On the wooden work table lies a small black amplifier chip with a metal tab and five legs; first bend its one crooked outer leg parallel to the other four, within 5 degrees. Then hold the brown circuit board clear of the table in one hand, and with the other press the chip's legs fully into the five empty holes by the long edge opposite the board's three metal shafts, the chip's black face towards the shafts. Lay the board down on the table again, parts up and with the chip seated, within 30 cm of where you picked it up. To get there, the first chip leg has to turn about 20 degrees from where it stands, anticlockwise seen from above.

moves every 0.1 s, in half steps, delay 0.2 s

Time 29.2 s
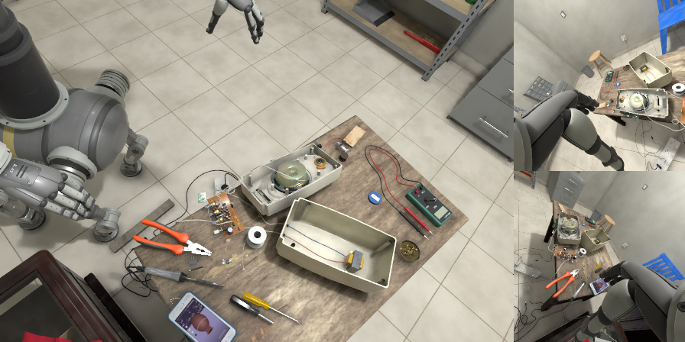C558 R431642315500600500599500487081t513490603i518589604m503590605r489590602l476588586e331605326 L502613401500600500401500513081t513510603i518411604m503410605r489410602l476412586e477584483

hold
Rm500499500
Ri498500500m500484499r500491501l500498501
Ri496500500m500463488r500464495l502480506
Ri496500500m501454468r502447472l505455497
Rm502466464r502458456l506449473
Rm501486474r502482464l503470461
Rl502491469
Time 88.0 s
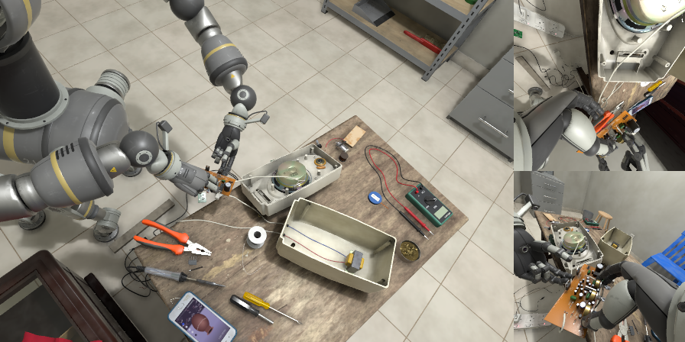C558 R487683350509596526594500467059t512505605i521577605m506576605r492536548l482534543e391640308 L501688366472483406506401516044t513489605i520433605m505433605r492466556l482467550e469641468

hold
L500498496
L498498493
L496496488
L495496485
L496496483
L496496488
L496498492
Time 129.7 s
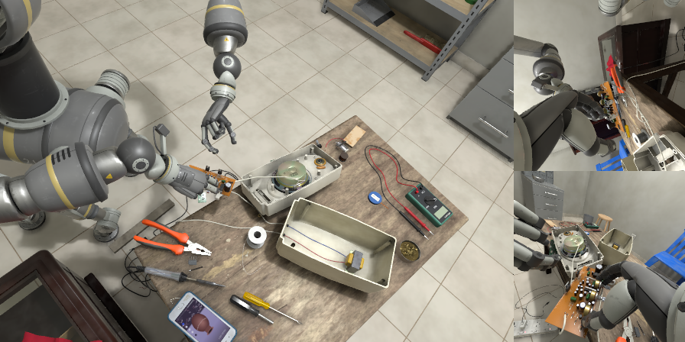C558 R487683349512594533594499467059t512505605i521577605m505576606r492536548l482534543e389639307 L501676375550550429582499557045t513489605i520432605m505432605r492466555l482467550e484617486

L503504510495518466500
L505504510494518466500
L503506510493518467500
L504506508495518468500
L502506505495518468500
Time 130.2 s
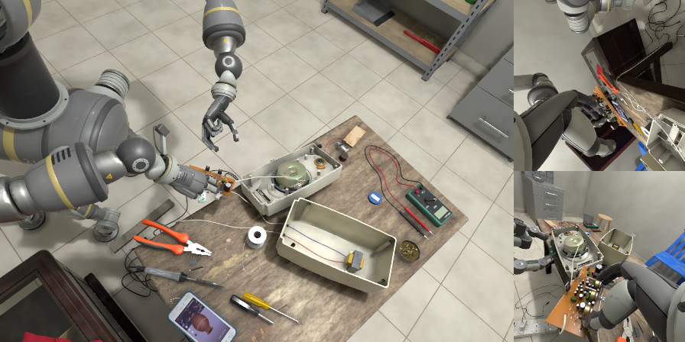C558 R487683349512594533594499467059t512505605i521577605m505576606r492536548l482534543e389639307 L502677377549530418587475543045t513489605i520432605m505432605r492466555l482467550e479623489

L504506501493518467500
L503510499493518467500
L501512496495518468500
L502512494495518468500
L504510495495518468500
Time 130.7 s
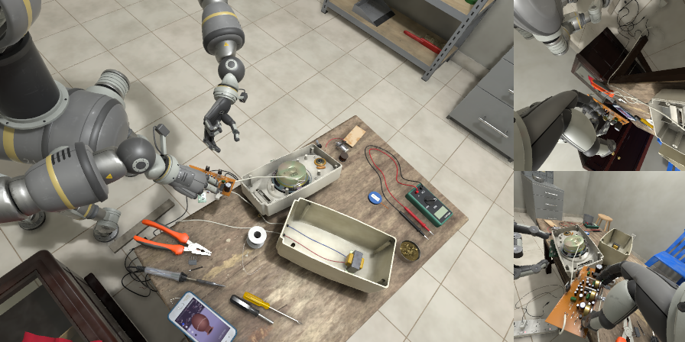C558 R487683349512594533594499467059t512505605i521577605m505576606r492536548l482534543e389639307 L502679377540511409582451530045t513489605i520432605m505432605r492466555l482467550e475629489

L501510496493518467500
L501510496494518466500
L502512494495518466500
L504510495495518468500
L504512495495518468500
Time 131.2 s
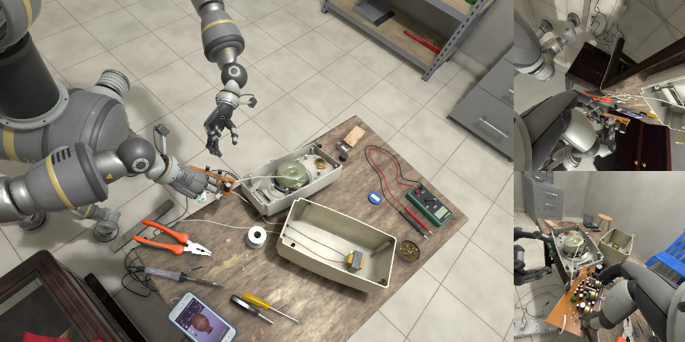C558 R487683349512594533594499467059t512505605i521577605m505576606r492536548l482534543e389639307 L502681376525496403567429520045t513489605i520432605m505432605r492466555l482467550e472633485

L504510495493518467500
L504510495493518467500
L504510495495518468500
L504510495495518468500
L505508493494518466500
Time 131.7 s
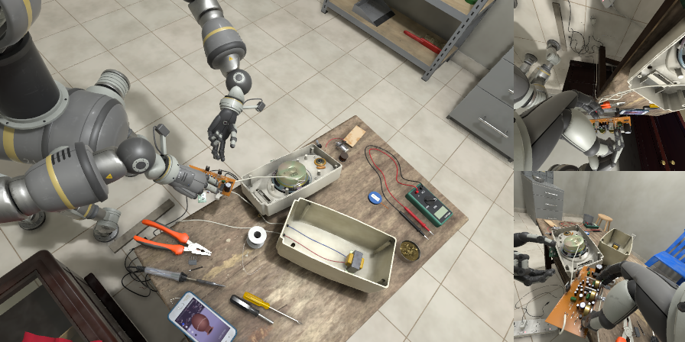C558 R487683349512594533594499467059t512505605i521577605m505576606r492536548l482534543e389639307 L503684375504485401546412515045t513489605i520432605m505432605r492466555l482467550e471636481

L502508494494518466500
L504508495495518468500
L503510493495518468500
L502508488496516471500
L497508484496514475500
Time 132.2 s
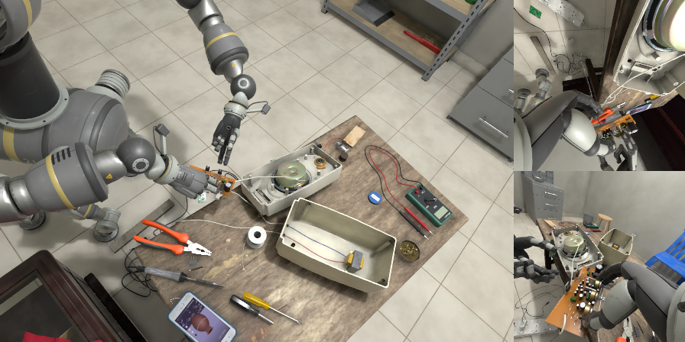C558 R487683349512594533594499467059t512505605i521577605m505576606r492536548l482534543e389639307 L503686373482482403519403515045t513489605i520432605m505432605r492466555l482467550e470638476

L496506477497508484500
L493506474498504493500
L494504476
L496504483
hold
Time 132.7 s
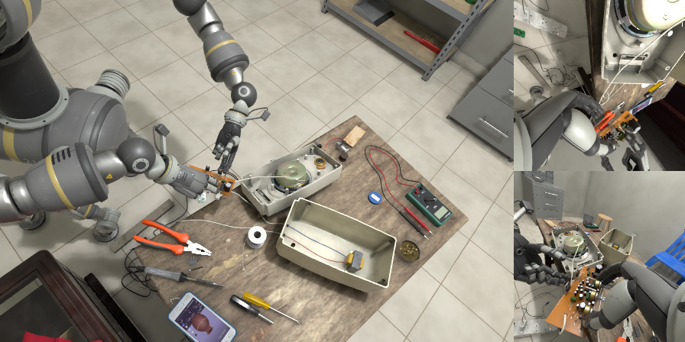C558 R487683349512594533594499467059t512505605i521577605m505576606r492536548l482534543e389639307 L501688367472483405507402516045t513489605i520432605m505432605r492466555l482467550e471640470

L499500497
hold
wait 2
L500500496
L499498491
L497496486
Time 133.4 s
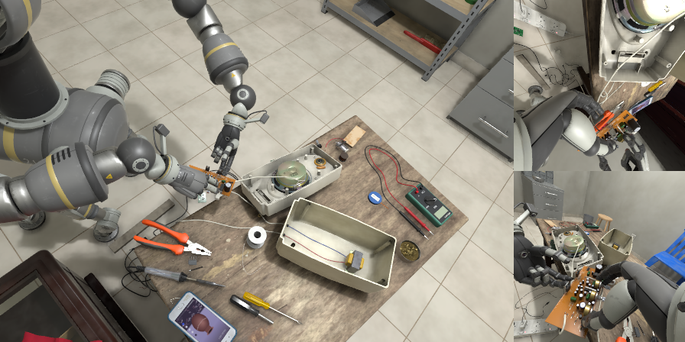C558 R487683349512594533594499467059t512505605i521577605m505576606r492536548l482534543e389639307 L501688366473483405507402516045t513489605i520432605m505432605r492466555l482467550e471640469

L496496483498500499500
L496498483
L497498486t500499500i500502500m500502500
L497498490t500498500i500501500m500501500
L498498493t500493499i500503500m500503499r500500499l500500499
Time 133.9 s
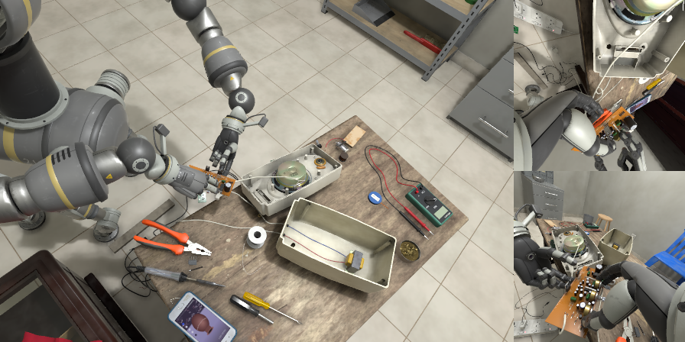C558 R487683349512594533594499467059t512505605i521577605m505576606r492536548l482534543e389639307 L500687362473482406507402517044t513489604i520433605m505432605r492466555l482467550e471640466

Lt500498500i500502500m500502500r500501500l500500501
Lt500497500i500503500m500503500l501500500
Lt500500501i500501500m500501500r500500501l500500501
Lt500498500i500503500m500503500
Lt500497500l500500499
Lt500499500i500501500m500501500l500500499
Lt500498500i500501500m500501500
